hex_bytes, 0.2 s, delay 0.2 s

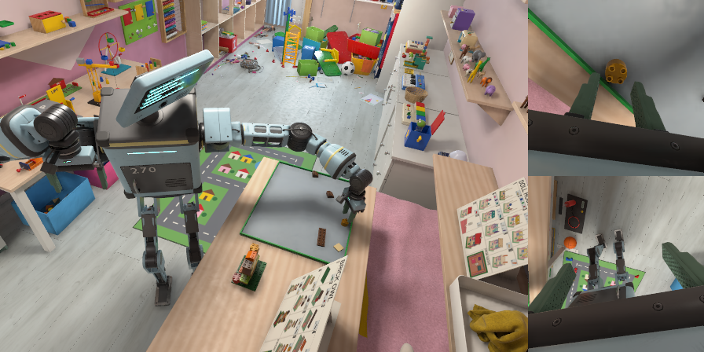R -468 656 674, 0 100 0, -98 0 -19, 110. L 445 1018 954, 0 100 1, -26 -1 96, 40. Base. Camera 1081, 5 65 76, 100 -8 0

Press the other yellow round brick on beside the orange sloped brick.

8008008008008008000007FC8018B1800800800A20800800800
